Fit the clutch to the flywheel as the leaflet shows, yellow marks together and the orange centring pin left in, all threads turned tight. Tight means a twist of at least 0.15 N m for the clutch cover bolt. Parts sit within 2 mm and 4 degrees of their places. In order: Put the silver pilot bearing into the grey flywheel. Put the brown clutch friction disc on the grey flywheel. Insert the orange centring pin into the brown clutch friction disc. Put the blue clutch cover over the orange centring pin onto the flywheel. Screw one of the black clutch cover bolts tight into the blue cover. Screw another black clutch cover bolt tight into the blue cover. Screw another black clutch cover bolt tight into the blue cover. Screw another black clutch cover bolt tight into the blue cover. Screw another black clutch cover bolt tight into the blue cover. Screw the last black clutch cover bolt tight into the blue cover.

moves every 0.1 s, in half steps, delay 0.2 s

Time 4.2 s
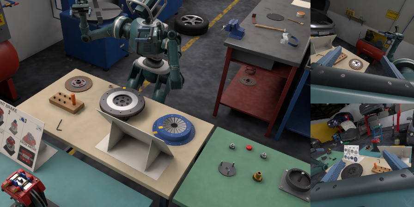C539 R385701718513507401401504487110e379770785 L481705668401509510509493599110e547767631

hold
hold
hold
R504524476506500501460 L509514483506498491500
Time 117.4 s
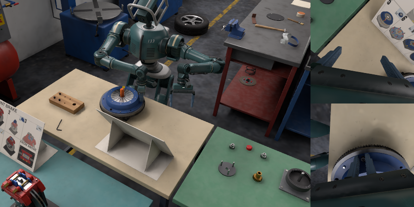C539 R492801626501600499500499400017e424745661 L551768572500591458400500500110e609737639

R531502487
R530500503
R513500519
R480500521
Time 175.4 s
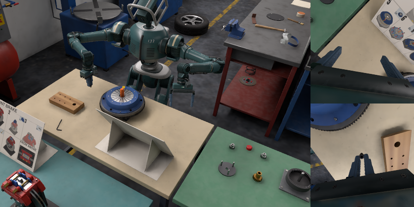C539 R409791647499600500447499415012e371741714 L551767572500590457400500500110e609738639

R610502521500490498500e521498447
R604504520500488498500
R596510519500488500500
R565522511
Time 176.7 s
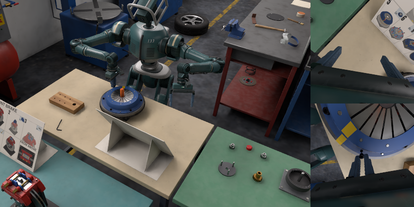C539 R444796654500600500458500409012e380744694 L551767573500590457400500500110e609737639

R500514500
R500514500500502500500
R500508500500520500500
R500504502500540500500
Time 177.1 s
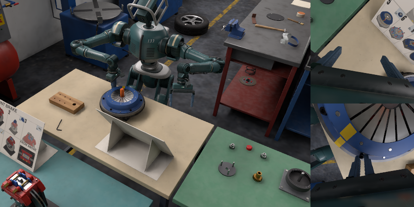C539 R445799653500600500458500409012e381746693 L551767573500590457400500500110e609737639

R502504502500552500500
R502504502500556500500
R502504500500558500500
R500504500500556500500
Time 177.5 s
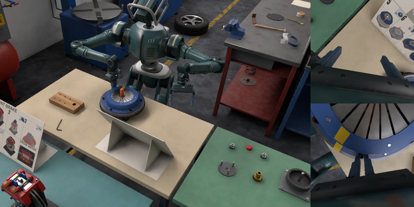C539 R445800654500600500438500422012e381747694 L551767573500590457400500500110e609737639

R500504500500538500500
hold
hold
hold
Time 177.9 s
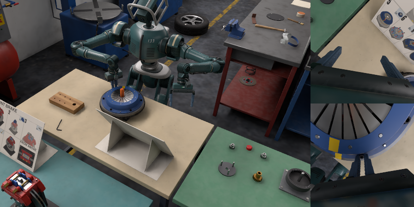C539 R446800654500600500414500448012e381748694 L551767573500590457400500500110e609737639

R486502502500500500510
R478500500500500500503
R487500483e501488496
R504500466e517490473
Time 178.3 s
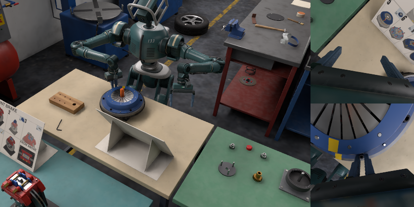C539 R445800654501600500414501449018e381748694 L551768572500590457400500500110e609737639

R519500473
R521500496
R508500526
R492500537
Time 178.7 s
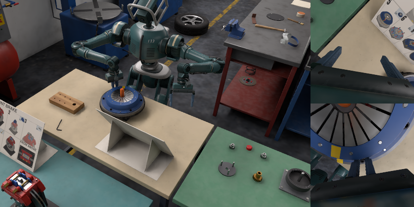C539 R447800651500600501414501449015e382747691 L551767572500590457400500500110e609738639

R477500526
R473500501
R490500474
R511500459
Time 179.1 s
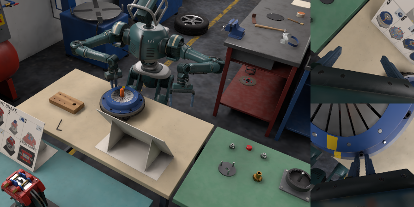C539 R444800655500600500414500449015e380747695 L551767573500590457400500500110e609738639

R526500466
R524500492
R508500526
R492500537
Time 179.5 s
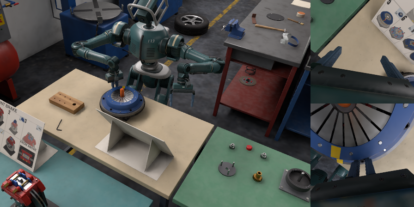C539 R447800651500600501414501449015e383747691 L551768572500591458400500500110e609738639

R477500526
R475500502
R490500474
R509502459
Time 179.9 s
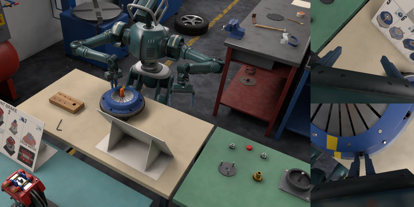C539 R444800655500600499414500449015e380747695 L551767573500590457400500500110e609738639

R524502466
R523502494
R508500526
R492500537
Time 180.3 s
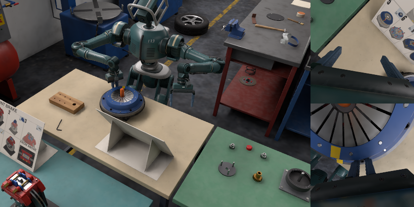C539 R447800651500600501414500449015e383748691 L551768572500590457400500500110e609738639

R477502526502500500500
R475502502
R490500474
R509500459
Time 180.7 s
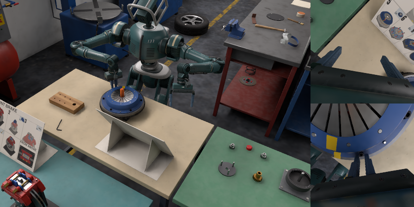C539 R444801655500600500414499449015e380748695 L551767573500590457400500500110e609738639

R524500466
R523500494
R508500526
R494500535
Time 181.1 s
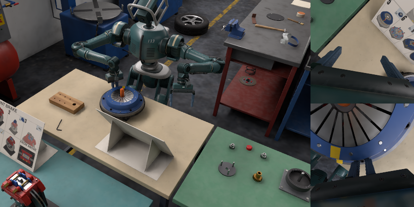C539 R447801651500600501414500449015e383748691 L551768572500590457400500500110e609738639

R490500525
R494500499
R498500487
hold
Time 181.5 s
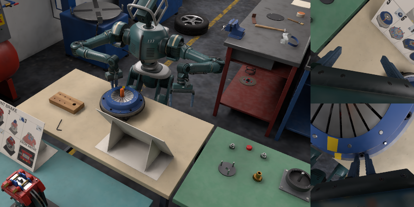C539 R446801655499600500414499449015e381748694 L550767573500590457400500500110e609738639

hold
hold
R487502504
R479502502
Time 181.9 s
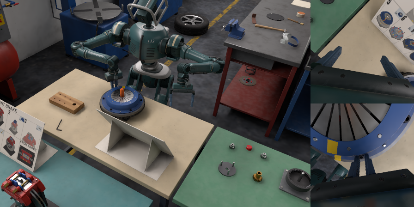C539 R446801654500600500414500449015e381748693 L551767573500590457400500500110e609738639

R488502486
R504502466e514494476
R519502473e520492469
R523500496
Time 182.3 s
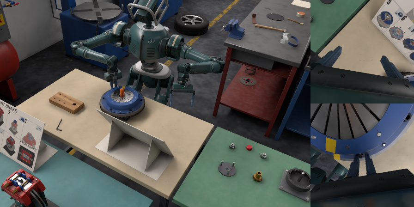C539 R445801654501600501414502449017e380748695 L551767573500590457400500500110e609737639

R508500526
R492500537
R477500526
R473500501
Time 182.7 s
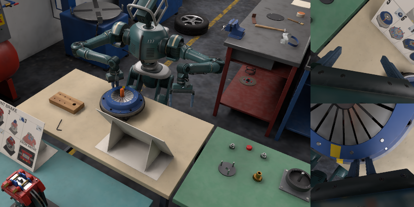C539 R447801653499600499414499450016e382748691 L550768572500591458400500500110e609738639

R491500472
R511500459
R526502466
R524502492
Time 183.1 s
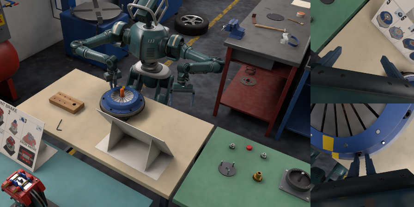C539 R445801655500600502414501448017e380747695 L551767573500590457400500500110e609738639

R508500526
R492500537
R479500527
R476500500
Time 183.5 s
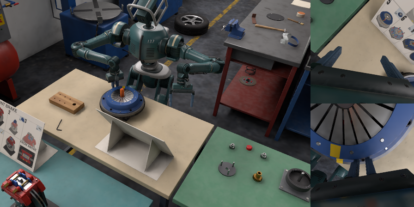C539 R447801653499600499414499450017e382748691 L550768572500591458400500500110e609738639

R491500472
R511502459
R524502466
R523502494
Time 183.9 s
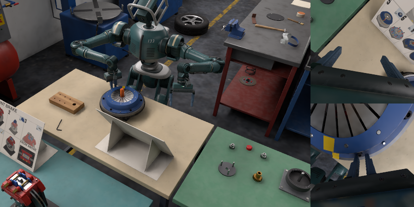C539 R445801654501600502414501448017e380748695 L551767573500590457400500500110e609738639

R508500526
R494500535498496500500
R490500523502482498500
R492498497502464498500
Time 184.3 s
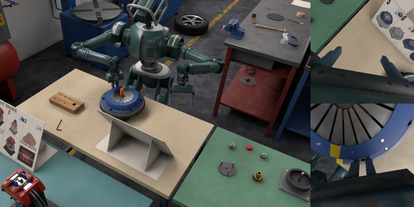C539 R447801653499600499414499449016e382748691 L550768572500591458400500500110e609738639

R498496489502444500500
R499496494500434500500
R498498500500444500500
R498500500500462500500
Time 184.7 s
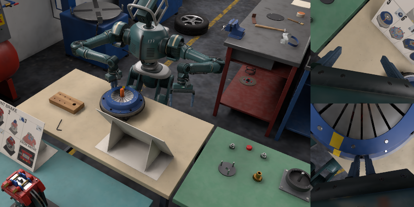C539 R446801653500600500433500426015e381748693 L551768572500590457400500500110e609738639

R498500500500482500500
R500500500500494500500
hold
hold
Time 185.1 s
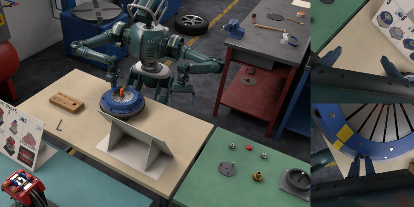C539 R445801653500600500452500412015e381747694 L551767572500590457400500500110e609738639

R500500500500502500485
hold
R500500500500500500500
hold
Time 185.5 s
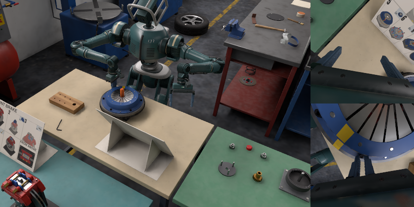C539 R445801653500600500452500412011e381747694 L551767573500590457400500500110e609738639

hold
hold
R500500500500516500500e500496500
R500500500500532500500
R500500502500542500500
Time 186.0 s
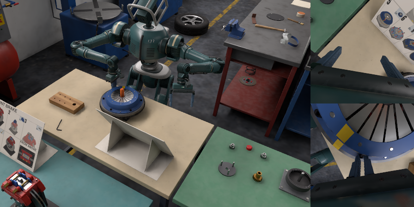C539 R445801653500600500451500413010e381747694 L551767573500590457400500500110e609738639

R500500500500542500500
R500500500500542500500
R500500500500538500500
R500500500500530500500
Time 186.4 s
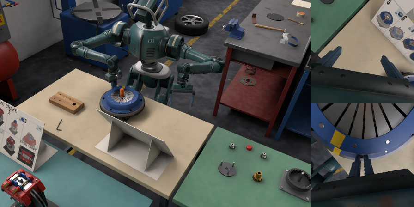C539 R445801654500600500429500430010e381747694 L551768573500590457400500500110e609737639

R500500500500522500500
R500500500500492500500
hold
hold
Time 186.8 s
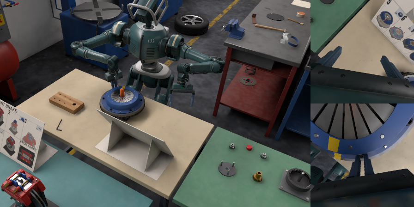C539 R446801654500600500417500444011e381748694 L551767573500590457400500500110e609737639

hold
hold
R500500500500500500529
hold
hold
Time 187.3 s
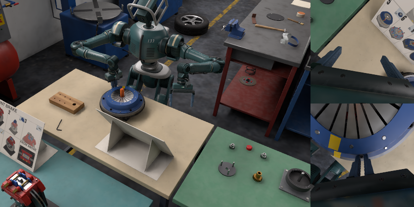C539 R446801654500600500421500439010e381748694 L551767573500590457400500500110e609737639

hold
hold
hold
hold
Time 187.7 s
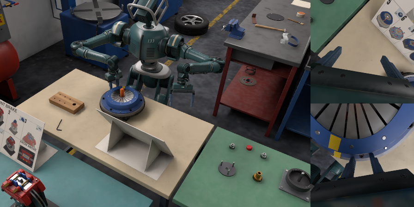C539 R446801654500600500421500439039e381748694 L551767573500590457400500500110e609737639

hold
R500486500
R500456500
R500426498
R498404500
R488398500498506502500
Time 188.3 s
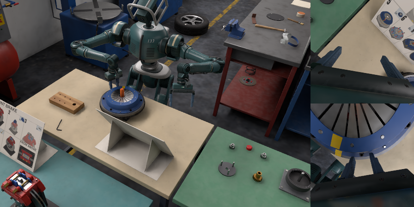C539 R445797654500600500421500439039e381746693 L551767573500590457400500500110e609737639

R467404500497516504500
R447426501495526505500
R435454501493532505500e475456550
R431476500493534507500e472462558
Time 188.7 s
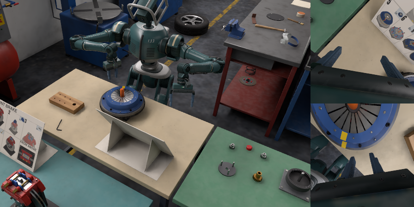C539 R442777654499600499418498443039e380736694 L551768572500590457400500500110e609737639

R429490502491536507500e476480557
R429498502491536507500e479496553
R427498499489536506500
R427498499489534504500
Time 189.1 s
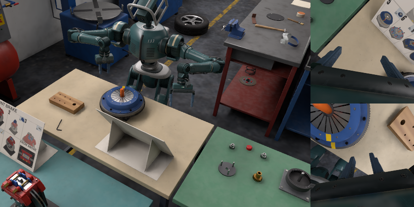C539 R428770654494600494407492465039e375729705 L551767573500590457400500500110e609737639

R427498501489534504500
R429498502489536504500
R429498502489536504500
R427498501487536504500
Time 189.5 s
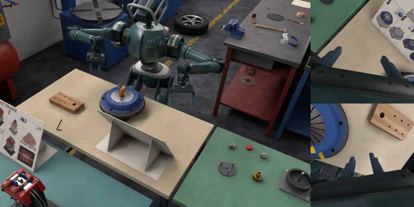C539 R413770654488599488401487490039e371730717 L551767573500590457400500500110e609737639

R427496501487534504500
R429496500486534502500
R431498500486534502500
R429498502486534502500
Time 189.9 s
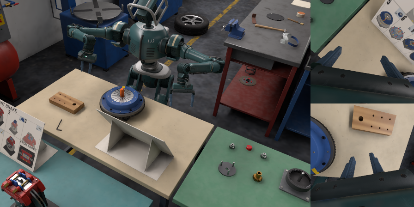C539 R397769654482597484403485517039e369732727 L551767573500590457400500500110e609737639

R429496502486532502500
R427496499484534499500
R429498500484534499500
R429498502484534499500
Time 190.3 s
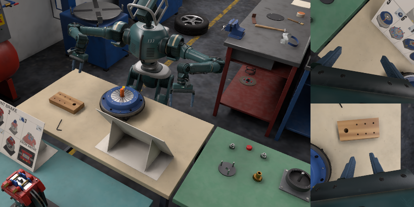C539 R382768655477595478410488542039e368734735 L551767573500590457400500500110e609737639

R431496502484532499500
R439496502484528499500
R449498499486522500500
R465498500492516501500
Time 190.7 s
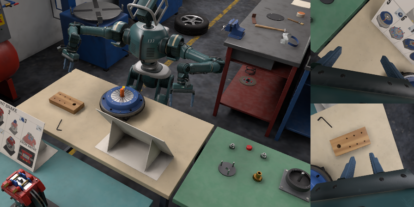C539 R368768655472592474423495564039e368735742 L551767573500590457400500500110e609737639

hold
hold
R500500500
hold
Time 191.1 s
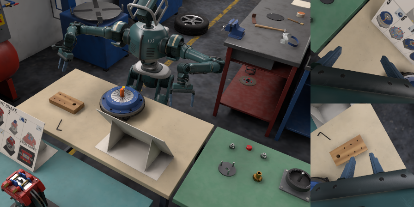C539 R360768655469591471431500573039e368736744 L551767573500590457400500500110e609737639

hold
hold
hold
hold
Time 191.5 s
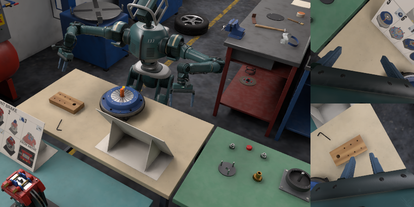C539 R360768655469591471431500573039e368736744 L551767573500590457400500500110e609737639

hold
hold
hold
hold
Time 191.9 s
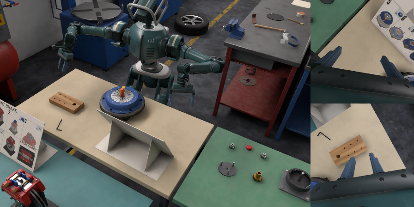C539 R360768655469591471431500573039e368736744 L551767573500590457400500500110e609737639

done
